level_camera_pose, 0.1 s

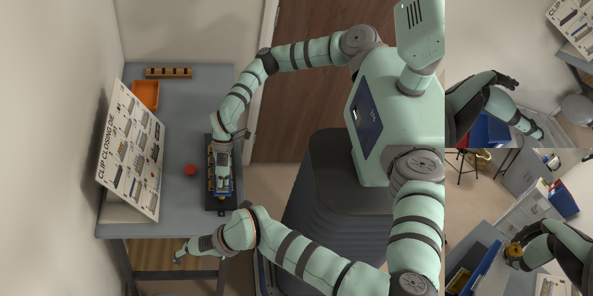R 57 1055 688, 1 100 2, -6 2 -100, 21, tips 10 22 104, 21 55 105, 5 55 105. L -5 872 359, 0 100 0, 100 0 3, 81, tips 13 10 103, 18 -89 104, 3 -90 105. Base. Camera 1195, 4 79 61, 100 -5 0
R514764422501600502494502400021t500500500i500500500m500500500 L499718340500600500600500503081t500500500i500500500m500500500 B500500500

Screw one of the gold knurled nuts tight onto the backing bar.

R514764422501600501450501414006t504519494i498490497m500493497
